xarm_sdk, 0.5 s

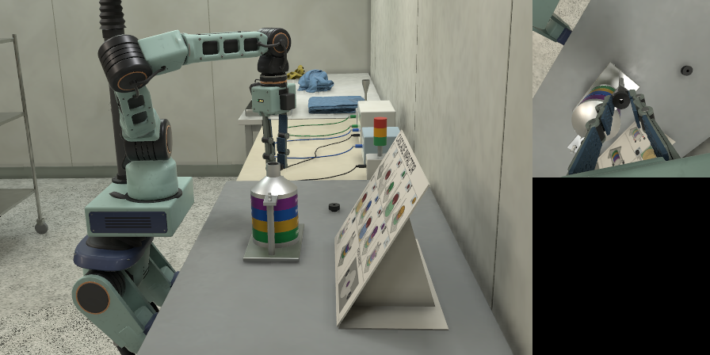R 363 -75 1040, 0 -1 -100, 58 81 0, 29. Base. Camera 501 -1590 1442, -10 95 -28, 99 10 -4
arm.set_servo_cartesian([362.5, -74.8, 1040.4, -179.8, 0.5, 144.5])
arm.set_gripper_position(180)
base.move(0.0, 0.0, 0.0)

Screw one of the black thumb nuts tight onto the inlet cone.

arm.set_servo_cartesian([362.5, -74.7, 1029.9, -179.8, 0.5, 144.5])
arm.set_gripper_position(145)
